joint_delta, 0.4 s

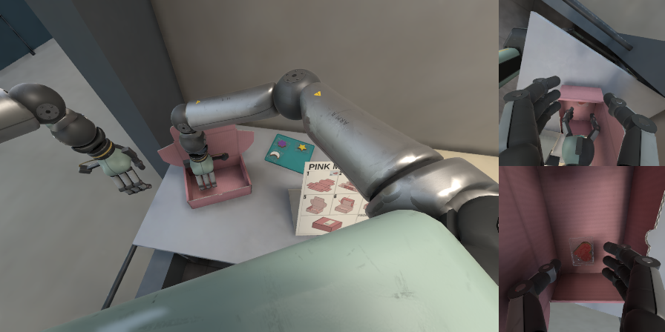R joints 83 2 -108 73 -69 -5 -17, 542 28 78, 6 0 -100, -100 1 -6, 65, tips 0 -42 145, 23 41 147, 0 41 146, -23 40 146. L joints 96 47 -106 100 -71 9 -37, 532 229 188, -1 -17 -98, 100 -1 -1, 67, tips 0 44 145, 23 -41 147, 0 -41 147, -23 -41 147. Torso joints 800. Base. Head -17 56. Camera 124 -19 733, 53 -17 -83, -30 -96 0

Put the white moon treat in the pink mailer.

R550615520661465503490503t500498500i500502500m500501500r500501500 L500499500500499500501501t500500500i500500500m500500500r500500500 B500500500 E501500
